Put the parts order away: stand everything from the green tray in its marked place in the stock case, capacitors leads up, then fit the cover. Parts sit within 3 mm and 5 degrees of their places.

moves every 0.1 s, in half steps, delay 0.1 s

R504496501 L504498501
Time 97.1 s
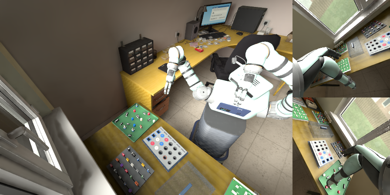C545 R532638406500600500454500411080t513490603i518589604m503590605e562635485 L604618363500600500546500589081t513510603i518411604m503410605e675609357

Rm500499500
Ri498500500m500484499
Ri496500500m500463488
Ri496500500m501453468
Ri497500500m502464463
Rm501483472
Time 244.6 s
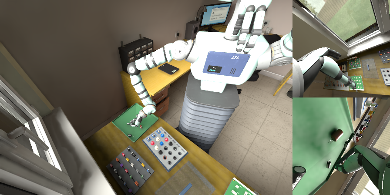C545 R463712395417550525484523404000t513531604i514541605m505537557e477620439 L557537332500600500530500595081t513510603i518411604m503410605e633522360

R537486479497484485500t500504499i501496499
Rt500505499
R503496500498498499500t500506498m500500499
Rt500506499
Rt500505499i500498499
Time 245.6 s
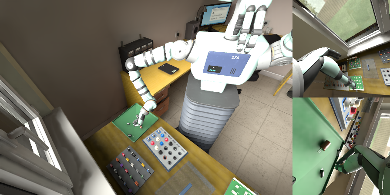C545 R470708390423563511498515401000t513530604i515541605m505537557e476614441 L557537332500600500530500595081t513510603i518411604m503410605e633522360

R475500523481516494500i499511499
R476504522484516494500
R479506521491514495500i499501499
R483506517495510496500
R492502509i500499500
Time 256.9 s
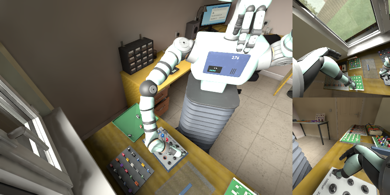C545 R545696337552571547567500426021t512516604i513563605m505536562e501612376 L557537332500600500530500595081t513510603i518411604m503410605e633522360

R503426503
R503446500
R503474500
hold
hold
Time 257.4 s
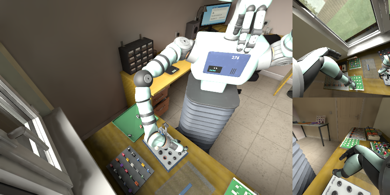C545 R545683337552571548567500426021t512516604i513563605m505536562e495597377 L557537332500600500530500595081t513510603i518411604m503410605e633522360

hold
R502498501497500500500
R501498496493500502500
R499500486488504505500e501498498
R492504475479506509500e500498500
R486506464471508512500e497496503
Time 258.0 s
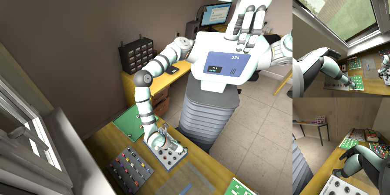C545 R544684335551574543566497425021t512516604i513563605m505536562e495597377 L557536332500600500530500595081t513510603i518411604m503410605e633522360

R479508453464512517500e493496508
R470508446458514525500e489500509
R454508443457516535500e488496511
R439508442458518543500e487494512
R425506446461518551500e487496512
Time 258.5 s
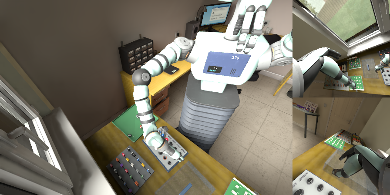C545 R536687321537592510560484422021t512516604i513563605m505536562e493596379 L557537332500600500530500595081t513510603i518411604m503410605e633522360

R409508459471518562500e484492518
R395504476483516569500
R384502498496514575500e483494520
R383498523510508577500e482496521
R385494554530502576500e484492518
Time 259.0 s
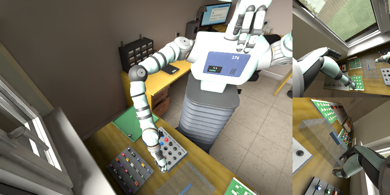C545 R507690310479597486554500416021t512516604i513563605m505536562e489594384 L557537332500600500530500595081t513510603i518411604m503410605e633522360

R395486579548494570500e485488521
R410476599563486562500e486488520
R428466612576478549500e487492518
R447456618586470534500e489492516
R462444618592462521500e489494516
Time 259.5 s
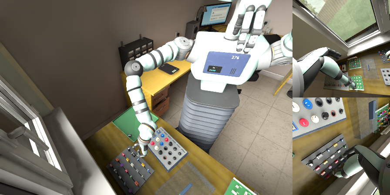C545 R479686330430569515544560433021t512516604i513563605m505536562e484591390 L557536332500600500530500595081t513510603i518411604m503410605e633522360

R474436607594454507500e489492519
R483430596593450493500e490490518
R489428583592448482500e491496516
R490432567586448473500e493498515
R491436550577448466500e494492513
